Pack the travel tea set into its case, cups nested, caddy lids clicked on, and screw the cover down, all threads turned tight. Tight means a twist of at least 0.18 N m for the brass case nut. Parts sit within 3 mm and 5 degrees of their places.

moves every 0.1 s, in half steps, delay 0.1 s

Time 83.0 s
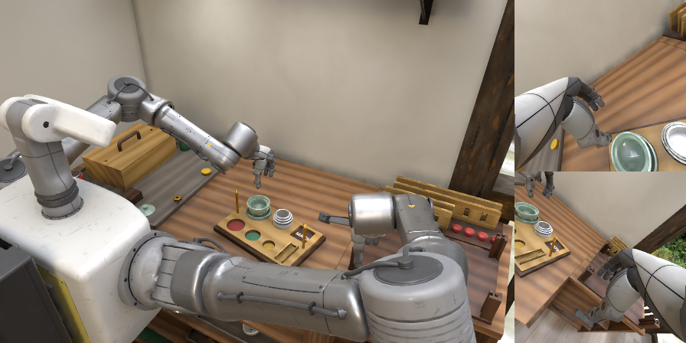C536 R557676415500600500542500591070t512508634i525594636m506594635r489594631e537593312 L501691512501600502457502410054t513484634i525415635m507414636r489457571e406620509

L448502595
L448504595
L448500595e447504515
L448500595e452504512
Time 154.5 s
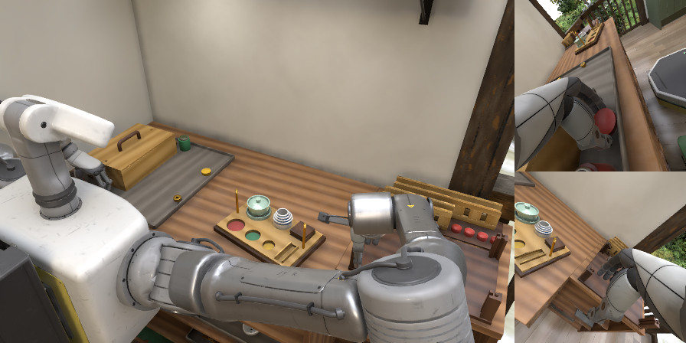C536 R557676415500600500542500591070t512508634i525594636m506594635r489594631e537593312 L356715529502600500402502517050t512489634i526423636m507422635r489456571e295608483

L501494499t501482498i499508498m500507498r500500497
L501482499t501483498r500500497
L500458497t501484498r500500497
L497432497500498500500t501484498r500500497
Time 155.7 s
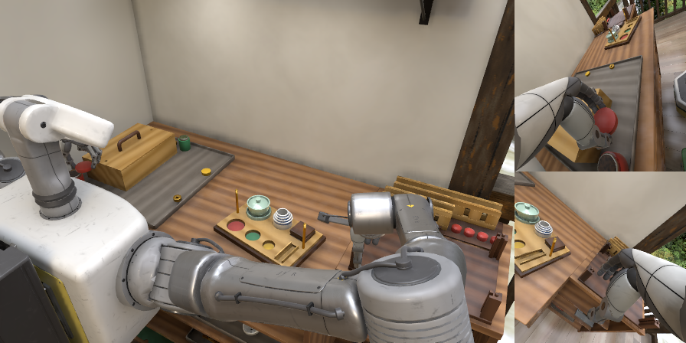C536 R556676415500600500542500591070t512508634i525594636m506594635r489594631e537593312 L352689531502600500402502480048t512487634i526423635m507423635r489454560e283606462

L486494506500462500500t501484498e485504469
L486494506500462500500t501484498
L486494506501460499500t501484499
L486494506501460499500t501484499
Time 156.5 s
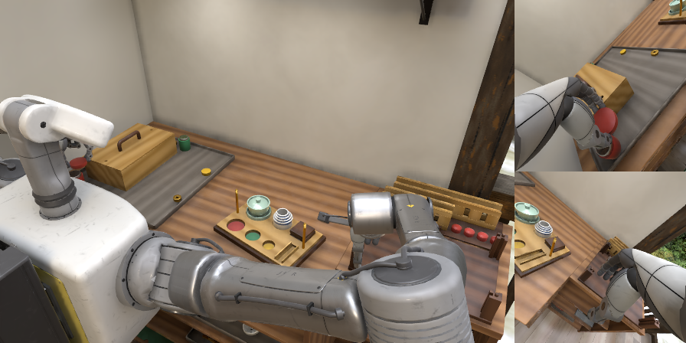C536 R556676415500600500542500591070t512508634i525594636m506594635r489594631e537593312 L347686535502600501428502430048t512487634i526423635m507423635r489453560e279605452

L485494505501462499500t501484498
L485492507501462499500t501484498e496512493
L486494509500460500500t501483498
L486492509500460500500t501483498
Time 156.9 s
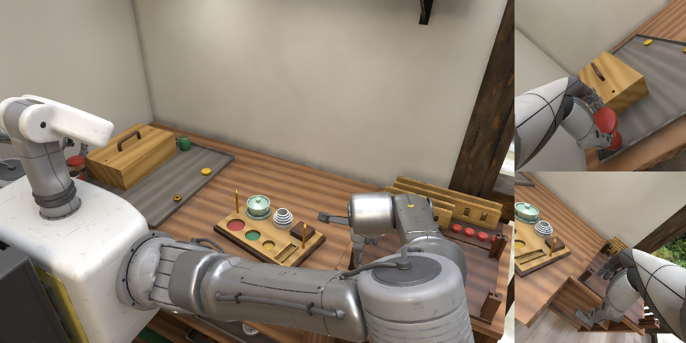C536 R556676415500600500542500591070t512508634i525594636m506594635r489594631e537593312 L344685536501600502451502413048t512487634i526423635m507423635r489453560e278606449

L486494506500460500500t501484498
L486492506500460500500t501484498
L486492506501460501500t501483498
L486494506501460501500t500483499
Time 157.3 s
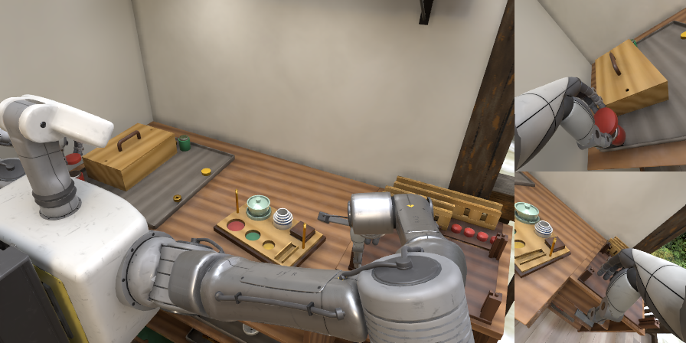C536 R556676415500600500542500591070t512508634i525594636m506594635r489594631e537593312 L341684538501600502478502402048t512487634i526423635m507423635r489453560e277607449

L486494506500462500500t500484499
L485494507500462500500t500483498
L485504507500462500500t500483498
L486522506500462500500t500483498
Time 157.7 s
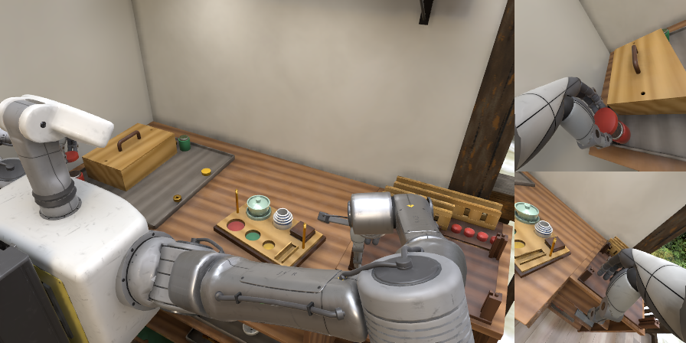C536 R556676415500600500542500591070t512508634i525594636m506594635r489594631e537593312 L338683540500600502506502400048t512487634i526423635m507423635r489453560e278607452

L489546503500468500500t500484498
L493566502500480500500t500484498
L497566500t500484498
L499548499t500483498m500506499
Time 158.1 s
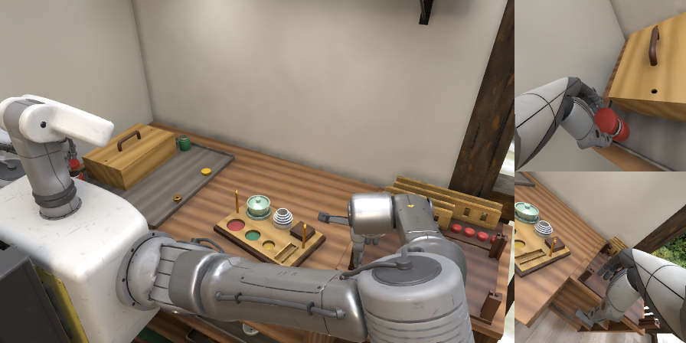C536 R557676415500600500542500591070t512508634i525594636m506594635r489594631e537593312 L336694541500600502525502403048t512487634i526423635m507423635r489453560e281607460

L499526499t500483498
Lt500483498
L500500497t500484498m500507498
Lt500484498
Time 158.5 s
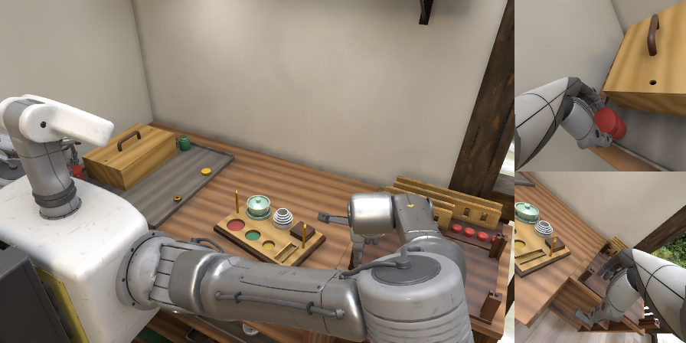C536 R556676415500600500542500591070t512508634i525594636m506594635r489594631e537593312 L336699541500600502525502403048t512487634i526423635m507423635r489453560e283607463

Lt500484498
Lt500484498
L497500500t500484498
L496502502t500484498
L496502504t500484498
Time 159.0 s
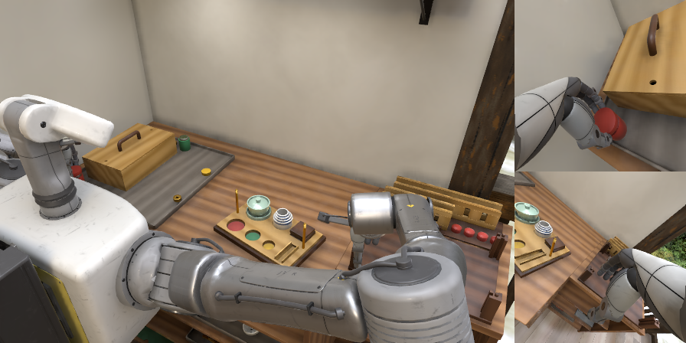C536 R556676415500600500542500591070t512508634i525594636m506594635r489594631e537593312 L335699541500600502525502403048t512487634i526423635m507423635r489453560e283607463

L497502503t500484498
L497502500t500484498
L499502499t500484498
L499504499t500484498
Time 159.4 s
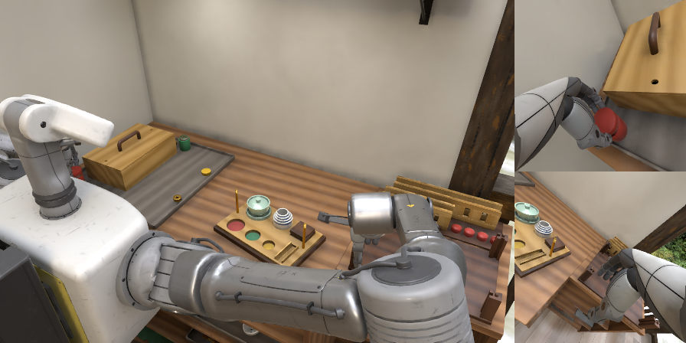C536 R556676415500600500542500591070t512508634i525594636m506594635r489594631e537593312 L335700542500600502525502403048t512487634i526423635m507423635r489453560e283607464

L499508499t500484498
L499508499t500484498
L499506499t500484498
Lt500483498
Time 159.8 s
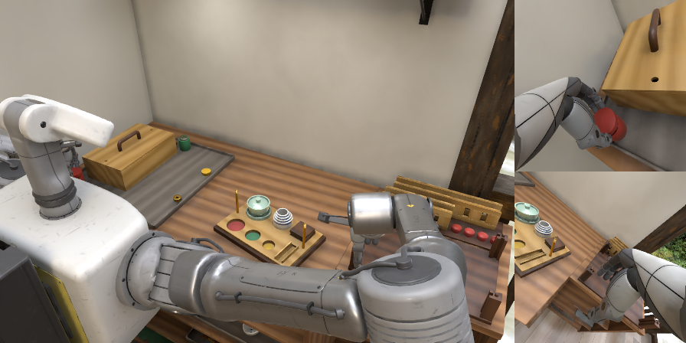C536 R556676415500600500542500591070t512508634i525594636m506594635r489594631e537593312 L335702542500600502525502403048t512487634i526423635m507423635r489453560e283607465

Lt500484498
L500498497t500484498
Lt500484498
Lt500484498
Lt500488499i499506499m500505499
Lt500496500i500502500m500502500
Lt500501500i500499500m500499500
hold
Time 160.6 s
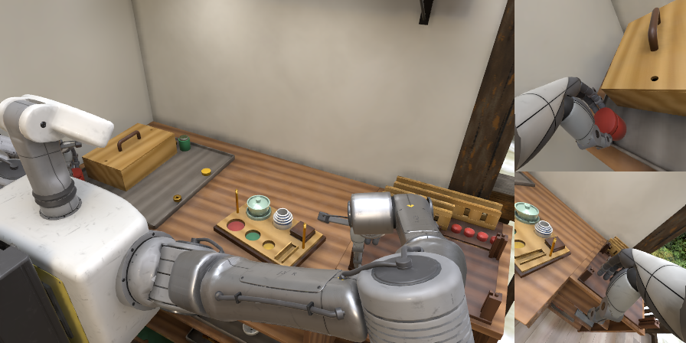C536 R556676415500600500542500591070t512508634i525594636m506594635r489594631e537593312 L335702542500600502525502403049t512488634i526422636m507422636r489453560e283607465

Li500499500m500499500
Lt500501500i500499500m500499500
L500496497t500503500i500497500m500497500
L500484497t499506500i500492500m500492500r500501503
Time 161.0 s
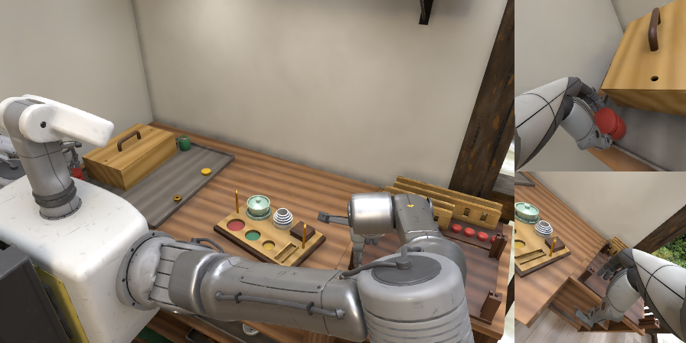C536 R556676415500600500542500591070t512508634i525594636m506594635r489594631e537593312 L335702542500600502525502403053t512489634i526420636m507420636r489453560e283607465

L501474493t499504500i500490500m500489500r500503507
L506478473t500501500m500492500r500503507
L513490452t500497500r500502507
L513500449t501496500e492506482
